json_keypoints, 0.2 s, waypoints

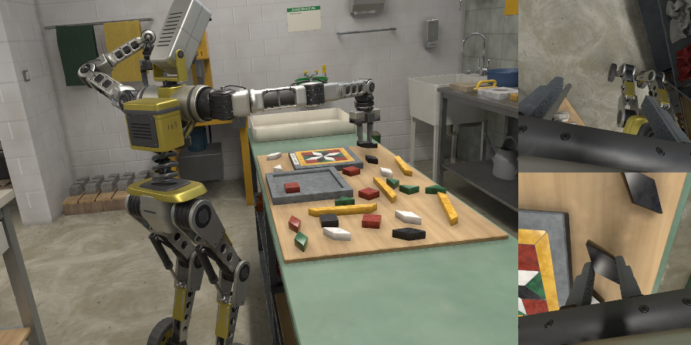R 535 -519 930, 0 0 -100, 80 -59 0, 30. L 281 339 1179, 0 0 -100, 0 -100 0, 110. Base. Camera -1076 -1127 1368, 78 55 -31, 55 -83 -8
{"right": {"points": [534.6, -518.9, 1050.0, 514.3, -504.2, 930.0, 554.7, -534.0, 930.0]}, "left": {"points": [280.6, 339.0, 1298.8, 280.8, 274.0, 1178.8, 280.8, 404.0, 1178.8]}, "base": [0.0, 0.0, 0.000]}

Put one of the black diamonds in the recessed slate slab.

{"right": {"points": [511.2, -518.8, 1060.5, 494.3, -507.6, 940.5, 527.8, -530.5, 940.5]}, "left": {"points": [280.4, 339.1, 1298.8, 280.6, 274.1, 1178.8, 280.6, 404.1, 1178.8]}, "base": [0.0, 0.1, 0.000]}
